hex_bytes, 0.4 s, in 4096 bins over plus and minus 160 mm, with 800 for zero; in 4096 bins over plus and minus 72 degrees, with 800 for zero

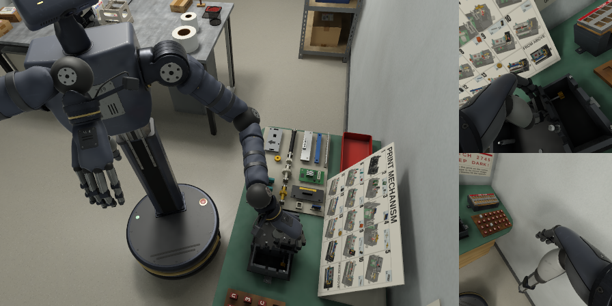R -284 544 373, 0 100 0, 22 0 -98, 96, tips 15 -12 123, 21 106 124, 4 106 125, -13 107 122, -28 104 102. L 107 974 377, -7 98 -17, -96 -2 27, 31, tips 16 -23 124, 24 -69 125, 7 -69 125, -10 -43 56, -22 -42 51. Base. Camera 1020, -6 79 62, 100 8 0

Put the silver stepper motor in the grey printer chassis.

80080080080080080000080080080080080080080080080080080080080080080080E8007B08008008008F780B86080280278D8027FF78F80380480681C800800800800800800
